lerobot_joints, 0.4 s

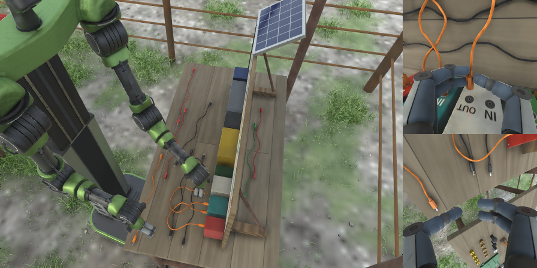R joints 3 -15 111 -2 -111 -3, 396 -239 973, 41 -2 -91, 91 0 41, 24, tips 0 -21 129, 12 20 131, -12 20 130. L joints -23 18 61 -23 -93 -58, 529 47 902, 4 -24 -97, -13 96 -24, 6, tips 0 13 127, 12 -9 130, -12 -11 131. Torso joints 838. Base. Camera 740 -461 2248, -21 52 -83, 92 38 0
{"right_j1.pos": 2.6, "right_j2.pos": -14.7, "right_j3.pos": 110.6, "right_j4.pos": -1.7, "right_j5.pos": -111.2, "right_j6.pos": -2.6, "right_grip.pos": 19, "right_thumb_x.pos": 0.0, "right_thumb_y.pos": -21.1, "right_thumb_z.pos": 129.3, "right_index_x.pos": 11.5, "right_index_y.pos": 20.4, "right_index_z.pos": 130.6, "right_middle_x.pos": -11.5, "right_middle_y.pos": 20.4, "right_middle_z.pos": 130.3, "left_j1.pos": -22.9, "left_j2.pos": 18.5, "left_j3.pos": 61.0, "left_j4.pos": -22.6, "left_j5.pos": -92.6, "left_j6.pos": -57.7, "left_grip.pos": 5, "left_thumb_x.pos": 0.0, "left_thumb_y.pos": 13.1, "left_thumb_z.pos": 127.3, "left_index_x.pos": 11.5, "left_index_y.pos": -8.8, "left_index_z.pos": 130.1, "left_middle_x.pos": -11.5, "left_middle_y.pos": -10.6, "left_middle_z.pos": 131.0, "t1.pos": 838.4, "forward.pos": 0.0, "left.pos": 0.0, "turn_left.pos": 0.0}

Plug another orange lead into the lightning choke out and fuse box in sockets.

{"right_j1.pos": 2.6, "right_j2.pos": -14.7, "right_j3.pos": 110.6, "right_j4.pos": -1.7, "right_j5.pos": -111.2, "right_j6.pos": -2.5, "right_grip.pos": 19, "right_thumb_x.pos": 0.0, "right_thumb_y.pos": -20.9, "right_thumb_z.pos": 129.2, "right_index_x.pos": 11.5, "right_index_y.pos": 20.9, "right_index_z.pos": 130.7, "right_middle_x.pos": -11.5, "right_middle_y.pos": 20.5, "right_middle_z.pos": 130.5, "left_j1.pos": -22.1, "left_j2.pos": 20.7, "left_j3.pos": 57.6, "left_j4.pos": -22.7, "left_j5.pos": -91.3, "left_j6.pos": -58.0, "left_grip.pos": 0, "left_thumb_x.pos": 0.0, "left_thumb_y.pos": 5.9, "left_thumb_z.pos": 123.4, "left_index_x.pos": 11.5, "left_index_y.pos": -2.8, "left_index_z.pos": 126.6, "left_middle_x.pos": -11.5, "left_middle_y.pos": -2.6, "left_middle_z.pos": 126.2, "t1.pos": 838.4, "forward.pos": 0.0, "left.pos": 0.0, "turn_left.pos": 0.0}
